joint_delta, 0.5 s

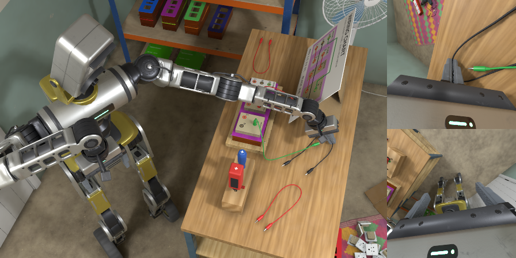R joints 135 31 -96 105 -48 98 -106, 330 -91 404, 0 0 -100, 0 -100 0, 110. L joints 51 48 -19 25 40 -51 100, 520 688 25, 37 36 -86, -62 -59 -52, 2. Torso joints 471. Base. Camera 1011 -212 1505, -48 30 -82, 61 79 -7

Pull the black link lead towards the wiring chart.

L384547521672501443616498 B500500500
